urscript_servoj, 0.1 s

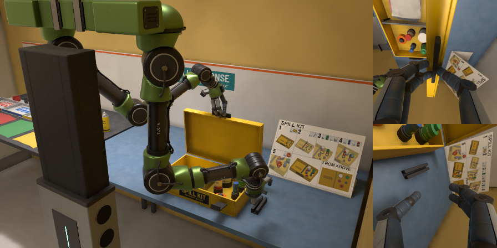R joints 47 -10 106 16 -91 -40, 440 -442 976, 82 0 -58, 57 -17 80, 55, tips 0 -36 145, 12 36 147, -12 35 147. L joints -30 36 84 -8 -73 -144, 660 -139 1187, 6 -34 -94, 100 1 7, 7, tips 0 9 145, 12 -20 147, -12 -11 146. Torso joints 796. Base. Camera -684 -814 1736, 77 51 -38, 55 -84 -1
servoj([0.8237, -0.1733, 1.8552, 0.2706, -1.5812, -0.6947]) # right
rq_move(144) # right
set_thumb([0.000, -0.036, 0.145]) # right
set_index([0.012, 0.036, 0.147]) # right
set_middle([-0.012, 0.035, 0.147]) # right
servoj([-0.5227, 0.6297, 1.4576, -0.1317, -1.2683, -2.5107]) # left
rq_move(240) # left
set_thumb([0.000, 0.009, 0.145]) # left
set_index([0.012, -0.020, 0.147]) # left
set_middle([-0.012, -0.011, 0.146]) # left
set_torso([0.796])
set_base([0.000, 0.000, 0.0000])

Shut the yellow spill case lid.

servoj([0.8233, -0.1740, 1.8560, 0.2703, -1.5809, -0.6944]) # right
set_thumb([0.000, -0.037, 0.145]) # right
set_middle([-0.012, 0.036, 0.147]) # right
servoj([-0.5756, 0.4996, 1.6449, -0.2180, -1.2320, -2.4896]) # left
rq_move(255) # left
set_thumb([0.000, -0.005, 0.138]) # left
set_index([0.012, -0.008, 0.142]) # left
set_middle([-0.012, -0.001, 0.142]) # left
set_base([0.000, 0.000, 0.0001])
